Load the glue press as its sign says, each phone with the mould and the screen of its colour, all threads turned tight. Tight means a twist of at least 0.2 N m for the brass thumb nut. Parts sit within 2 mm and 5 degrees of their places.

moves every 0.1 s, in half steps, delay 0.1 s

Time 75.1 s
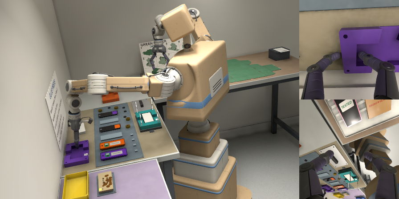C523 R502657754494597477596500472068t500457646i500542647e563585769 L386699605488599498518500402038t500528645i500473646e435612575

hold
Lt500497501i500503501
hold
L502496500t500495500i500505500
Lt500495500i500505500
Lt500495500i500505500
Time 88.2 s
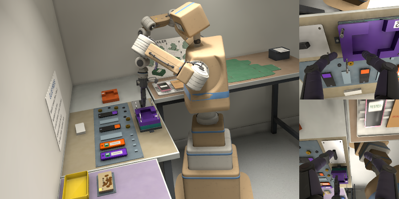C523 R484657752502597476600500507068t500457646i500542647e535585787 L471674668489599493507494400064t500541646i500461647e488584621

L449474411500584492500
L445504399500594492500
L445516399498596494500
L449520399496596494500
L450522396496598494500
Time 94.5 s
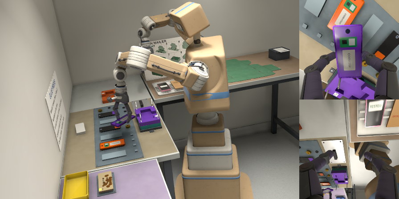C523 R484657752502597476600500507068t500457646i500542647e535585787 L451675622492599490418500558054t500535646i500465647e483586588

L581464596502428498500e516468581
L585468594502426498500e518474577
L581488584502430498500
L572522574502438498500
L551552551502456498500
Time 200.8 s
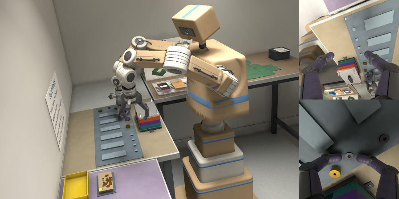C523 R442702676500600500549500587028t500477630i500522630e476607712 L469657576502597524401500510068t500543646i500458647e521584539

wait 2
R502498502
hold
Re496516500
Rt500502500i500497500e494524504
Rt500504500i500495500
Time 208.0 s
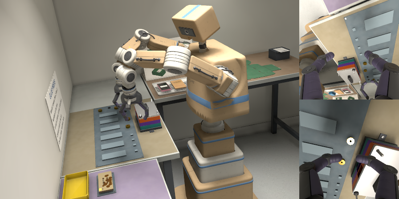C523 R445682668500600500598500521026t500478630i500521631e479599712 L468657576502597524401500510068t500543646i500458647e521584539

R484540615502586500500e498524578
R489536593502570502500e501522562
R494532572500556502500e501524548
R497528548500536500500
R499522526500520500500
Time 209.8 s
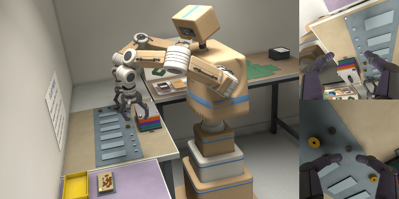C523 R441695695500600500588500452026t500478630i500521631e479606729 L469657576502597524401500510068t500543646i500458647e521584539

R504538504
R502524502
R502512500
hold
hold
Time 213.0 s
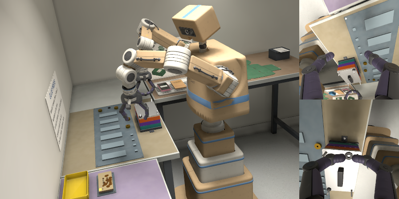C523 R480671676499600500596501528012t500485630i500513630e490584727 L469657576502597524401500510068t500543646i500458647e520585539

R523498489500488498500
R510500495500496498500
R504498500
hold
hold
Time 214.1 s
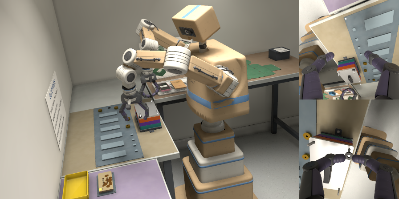C523 R484676674500600500593500536012t500485630i500513630e488586725 L468657576502597524401500510068t500543646i500458647e520585539

R504524500
R502522500
R502520502
R502510502
R502502502
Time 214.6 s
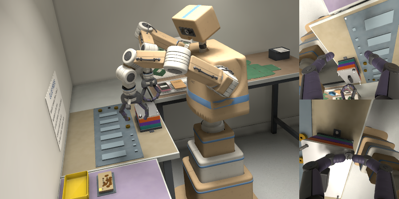C523 R484682674500600500593500536012t500485630i500513630e485589723 L469657576502597524401500510068t500543646i500458647e520585539

hold
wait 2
Rt500502499i500497499
Rt500501500i500499500
R502494500t500498500i500502500
R502488500t500495500i500505500
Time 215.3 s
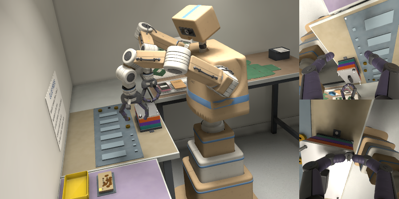C523 R484682674500600500593500536012t500485630i500514631e485589723 L469657576502597524401500510068t500543646i500458647e520585539

R498466504500502500500t500493500i500508500
R489448513500510500500t500495500i500506500
R458456534500534500500t500498500
R429480556500556500500
R412512569500568500500e498524542
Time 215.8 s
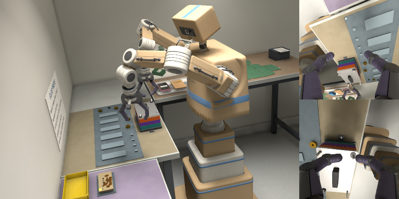C523 R476674681500600500599500513026t500478630i500521631e489587731 L469657576502597524401500510068t500543646i500458647e520585539

R406536573500570500500e490536535
R404548575500572502500e483544525
R404550577502574502500
R408548575502572502500
R417546566502564502500
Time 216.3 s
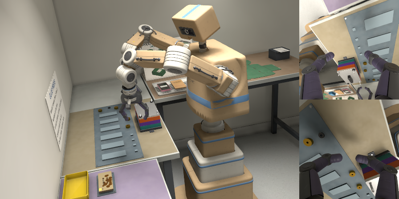C523 R451685700501600499587498451026t500478630i500521631e485598738 L468657576502597524401500510068t500543646i500458647e520584539

R431542554502554504500
R446536541502542504500
R467528526502528504500
R485522515500514502500
R494512506500506502500
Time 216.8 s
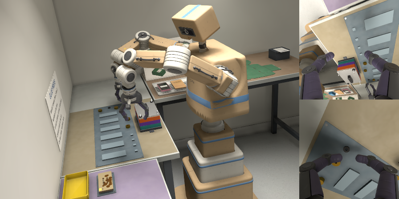C523 R438694709501600500567500425026t500478630i500521631e482605737 L468657576502597524401500510068t500543646i500458647e521584539

hold
hold
hold
R502516498
R500534500
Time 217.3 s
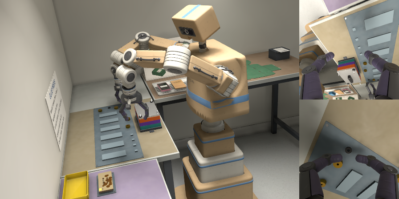C523 R438695710500600500566500424026t500478630i500521631e482606737 L469657576502597524401500510068t500543646i500458647e521584539

R502536500
R502524500
R504510500
hold
hold
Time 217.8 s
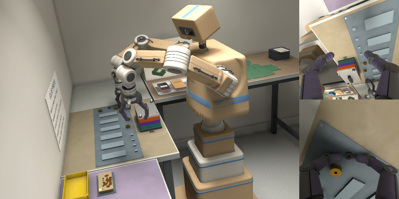C523 R437703710500600500566500424026t500478630i500521631e480610737 L469657576502597524401500510068t500543646i500458647e521584539

R502498500
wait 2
Rt500507500i500495500
hold
Ri500495500
Rt500503500i500495500
Rt500502500i500495500
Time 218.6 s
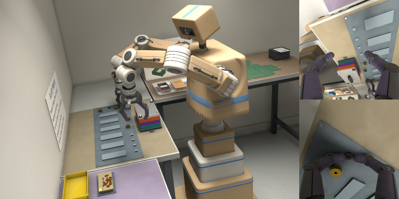C523 R437703710500600500566500425014t500485630i500516631e480610737 L469657576502597524401500510068t500543646i500458647e521584539

Rt500502500i500495500
Rt500499499i500499499
Rt500501498i500496498
Rt500502498i500495497
R502494500i500496498
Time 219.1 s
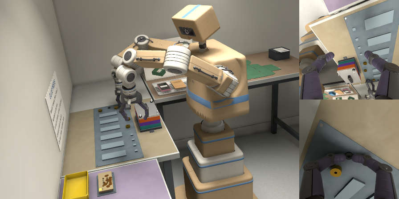C523 R437703710500600500566500424011t500485630i500513631e480610737 L469657576502597524401500510068t500543646i500458647e521584539

R502488500t500504499i500495498
R502482500
R504476500t500504498
R508460496500498500500
R515444489500494500500e510462493
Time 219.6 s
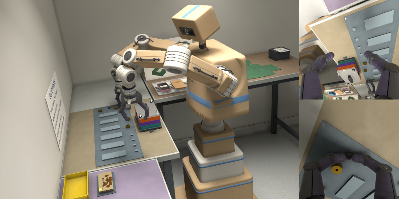C523 R437699710500600500566500425010t500486630i500513631e481608737 L468657576502597524401500510068t500543646i500458647e521584539

R534434470500486500500e514456495
R557432449500478500500
R574446430500470500500
R586462417500466498500
R587472411500464498500
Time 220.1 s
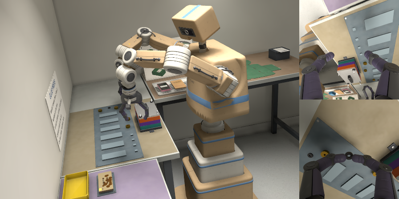C523 R450684698499600500578501438010t500486630i500513631e485597736 L469657576502597524401500510068t500543646i500458647e521585539

R589472407500462498500
R587472403500460498500e497468440
R581472404500460498500
R577474400500460498500
R573474396500460498500
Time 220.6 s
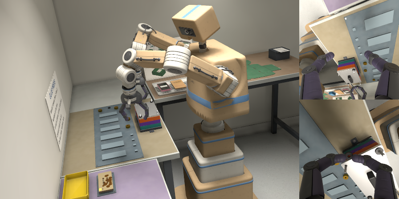C523 R471677674499600501595501468010t500486630i500513631e484589721 L469657576502597524401500510068t500543646i500458647e520584539

R566472392498460498500
R558472391498462498500
R553474397500462498500
R545476405500466498500e529484410
R536482420498472500500e528488426
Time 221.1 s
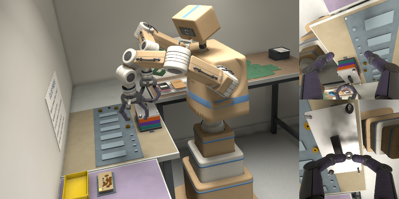C523 R485671648500600501600500500010t500486630i500513631e487585700 L469657576502597524401500510068t500543646i500458647e520584539

R529490436498476500500e523496441
R522500459498484500500e514502461
R513506477498492500500t500503498i500494496
R506504492498496500500
hold
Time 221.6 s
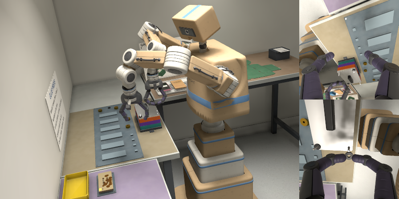C523 R492670632500600501598500519010t500486630i500513631e493584685 L469657576502597524401500510068t500543646i500458647e520585539

R502498502
hold
hold
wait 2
R500498506
hold
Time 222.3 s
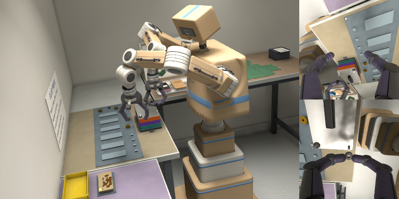C523 R492670632500600500598500519011t500485630i500513630e493584685 L469657576502597524401500510068t500543646i500458647e520585539

hold
hold
R504514502
R504530502
R502530504
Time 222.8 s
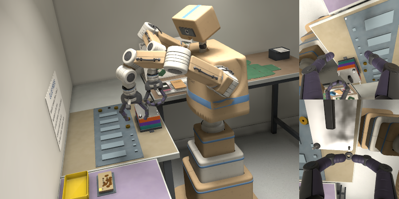C523 R492671633500600500598500519011t500485630i500513630e492585685 L469657576502597524401500510068t500543646i500458647e520584539

R502522504
R502522502
R502524502
R502522502
R502520504
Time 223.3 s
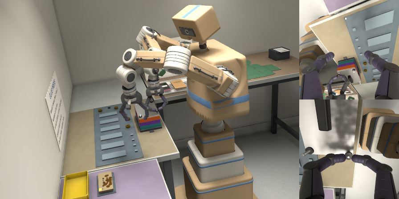C523 R492680633500600500598500519011t500485630i500513630e489590684 L469657576502597524401500510068t500543646i500458647e520584539

R502512504
hold
hold
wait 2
Rt500502499i500497499
Rt500499500i500499500
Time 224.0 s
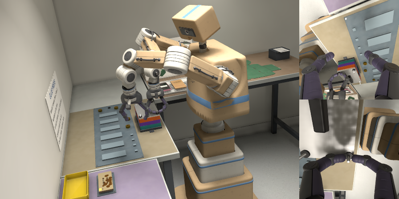C523 R492682633500600500598500519011t500485630i500513630e489591683 L469657576502597524401500510068t500543646i500458647e520584539

R502494502t500498500i500502500
R500488502t500495500i500505500
R498464506500504500500t500494500i500508500
R491442517500510500500
R468434546500530500500
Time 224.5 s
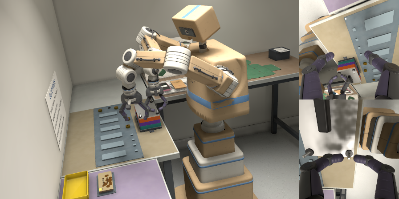C523 R491677633500600500599500517021t500480630i500518630e489589684 L469657576502597524401500510068t500543646i500458647e520585539

R446442575500550500500i500502500
R429466596500566500500e491478591
R424488606500572500500e493488589
R420498610500576500500e489504587
R420500608500576500500e494506578
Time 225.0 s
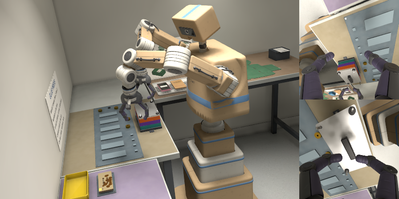C523 R475668655500600499594500465025t500478630i500521630e488583705 L469657576502597524401500510068t500543646i500458647e520584539

R420500608502574500500e502502566
R418498611502576500500e501508560
R422498606502574502500e497516550
R425500602502570502500e494520538
R438500585502560502500e495518524
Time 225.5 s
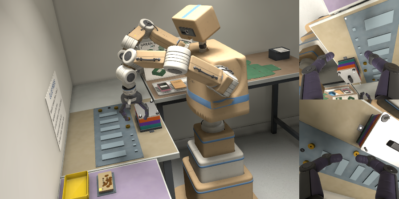C523 R453668683500600499551499414025t500478630i500521630e488585724 L469657576502597524401500510068t500543646i500458647e521584539

R451498567502548502500e495514512
R464496548502534502500
R476498531500522502500
R489500517500512502500
R498498504
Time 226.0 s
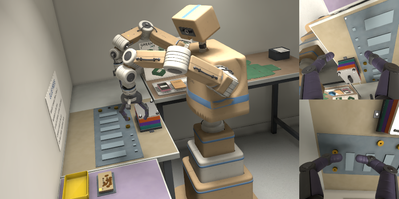C523 R442669698500600499518499402025t500478630i500521630e487589729 L469657576502597524401500510068t500543646i500458647e521584539

R504496498502500500500
R504496498
hold
hold
B505495500
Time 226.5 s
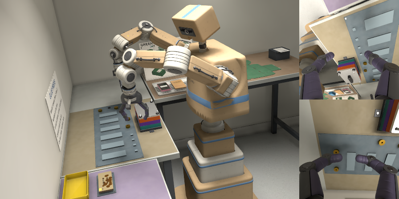C523 R442669698500600500518500402025t500478630i500521630e487589729 L469657576502597524401500510068t500543646i500458647e521584539

B514486501
B523477502
B530471502
B534467502
B535466502
